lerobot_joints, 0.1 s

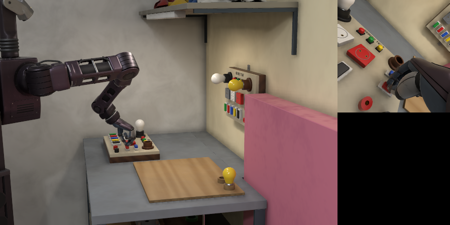R joints 99 21 -131 109 52 -75 137, 496 -85 67, 2 0 -100, 83 -56 2, 0, tips 13 37 102, 19 45 104, 5 46 104, -8 34 55, -18 33 50. Torso joints 709. Base. Camera -818 -1567 564, 72 67 -18, 68 -73 -2
{"j1.pos": 98.7, "j2.pos": 20.6, "j3.pos": -131.4, "j4.pos": 108.6, "j5.pos": 51.9, "j6.pos": -74.9, "j7.pos": 137.0, "grip.pos": 0, "thumb_x.pos": 13.3, "thumb_y.pos": 37.3, "thumb_z.pos": 102.1, "index_x.pos": 19.3, "index_y.pos": 45.2, "index_z.pos": 103.7, "middle_x.pos": 5.2, "middle_y.pos": 45.5, "middle_z.pos": 103.6, "ring_x.pos": -8.3, "ring_y.pos": 33.9, "ring_z.pos": 55.1, "little_x.pos": -18.2, "little_y.pos": 33.0, "little_z.pos": 49.5, "t1.pos": 708.6, "forward.pos": 0.0, "left.pos": 0.0, "turn_left.pos": 0.0}

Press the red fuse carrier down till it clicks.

{"j1.pos": 96.4, "j2.pos": 20.3, "j3.pos": -132.2, "j4.pos": 107.1, "j5.pos": 51.1, "j6.pos": -73.9, "j7.pos": 137.2, "grip.pos": 0, "thumb_x.pos": 14.4, "thumb_y.pos": 44.8, "thumb_z.pos": 99.1, "index_x.pos": 18.3, "index_y.pos": 41.7, "index_z.pos": 102.6, "middle_x.pos": 5.2, "middle_y.pos": 41.5, "middle_z.pos": 101.6, "ring_x.pos": -8.3, "ring_y.pos": 33.9, "ring_z.pos": 52.1, "little_x.pos": -17.2, "little_y.pos": 33.0, "little_z.pos": 47.4, "t1.pos": 707.1, "forward.pos": -0.1, "left.pos": -0.1, "turn_left.pos": 0.0}
